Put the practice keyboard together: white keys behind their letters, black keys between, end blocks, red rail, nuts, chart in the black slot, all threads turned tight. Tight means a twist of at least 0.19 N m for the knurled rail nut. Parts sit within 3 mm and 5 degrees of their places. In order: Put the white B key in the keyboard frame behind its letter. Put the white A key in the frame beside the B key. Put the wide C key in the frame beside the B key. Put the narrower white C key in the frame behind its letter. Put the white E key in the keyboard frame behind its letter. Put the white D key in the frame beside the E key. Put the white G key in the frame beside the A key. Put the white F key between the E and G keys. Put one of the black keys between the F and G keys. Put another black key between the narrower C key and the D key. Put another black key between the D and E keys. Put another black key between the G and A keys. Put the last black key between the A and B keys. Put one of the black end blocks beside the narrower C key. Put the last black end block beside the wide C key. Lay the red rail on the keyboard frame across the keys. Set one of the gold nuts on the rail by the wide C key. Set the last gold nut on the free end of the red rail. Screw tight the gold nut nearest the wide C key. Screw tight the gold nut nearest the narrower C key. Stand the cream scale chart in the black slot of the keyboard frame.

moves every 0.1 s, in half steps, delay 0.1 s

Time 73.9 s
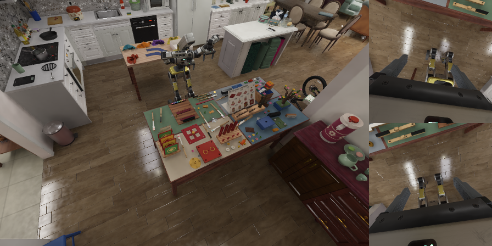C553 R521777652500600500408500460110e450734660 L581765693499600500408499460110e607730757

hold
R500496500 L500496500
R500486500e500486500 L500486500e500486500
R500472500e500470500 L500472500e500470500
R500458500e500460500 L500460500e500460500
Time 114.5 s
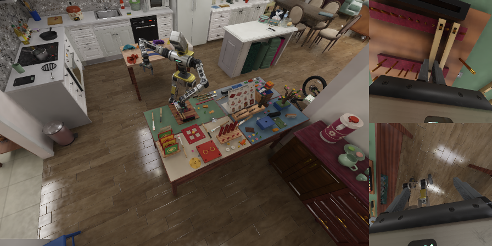C553 R399783645500600500415500553110e379726715 L500843541500600500409500459016e558758572

hold
hold
hold
hold
L500486500
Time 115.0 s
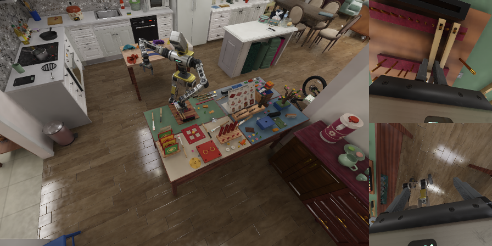C553 R399783645500600500415500553110e379726715 L500843541500600500409500459016e558758572

L500468500
L501440502e514466501
L501418506500504500500
L507404515500514500500
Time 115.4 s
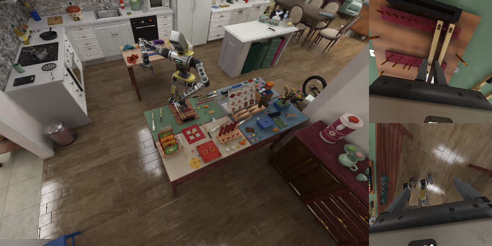C553 R399783645500600500415500553110e379726715 L500831541500600499408500460016e561752572

L513400529500524500500
L521404546500538500500
L524412560502550499500
L529418567502556499500
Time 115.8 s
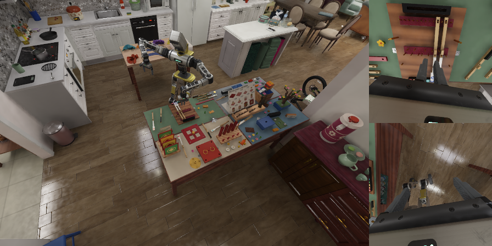C553 R400783645500600500415500553110e379726715 L504810551500600499401500486016e572745575

L531420570502558499500e550472526
L532422572502560499500
L529424571502558499500
L524434560502552499500
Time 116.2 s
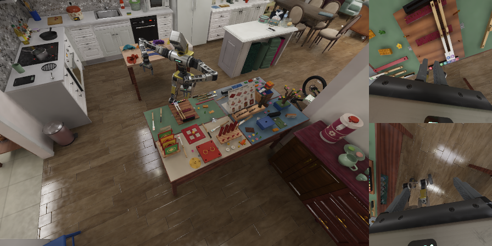C553 R399783645500600500415500553110e379726715 L511793566500600499405500530016e582740581

L520446549502542499500
L514462536502530499500
L510476520502518499500
L505490509
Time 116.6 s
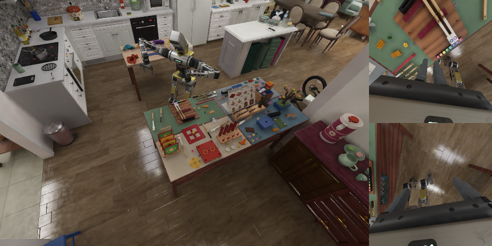C553 R399783645500600500415500553110e379726715 L514784574500600499414500552016e586739584

hold
L498500501500500500500
hold
hold
hold
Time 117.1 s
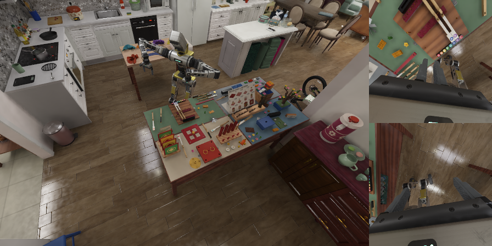C553 R399783645500600500415500553110e379726715 L514783574500600500415500552016e586738584

B500500497
B500500489
B500500477
B500500464
R498500501 L497500499 B500500452
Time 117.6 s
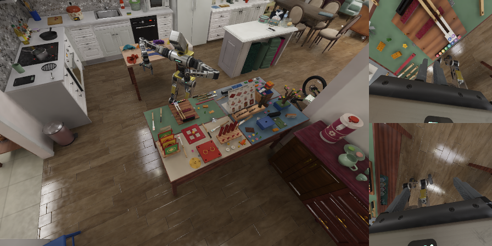C553 R398783650500600500418500557110e382726723 L509783574500600500417500556016e579738578

R499500503 B499500443
B499500436
L500500500500502500500 B500500430
L500500500 B500500426
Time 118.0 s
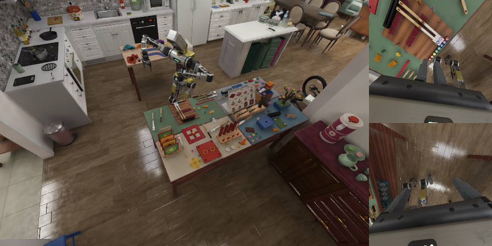C553 R394783670500600499429500571110e391726746 L489783575500600500429500570016e557738566

B500500425
B499500425
B499500428
B500500434
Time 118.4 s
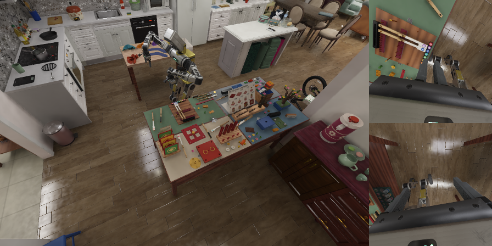C553 R393783696500600499447500585110e409726770 L464783581500600500448500585016e529738557

B500500441
B500500449
B500500459
B500500471
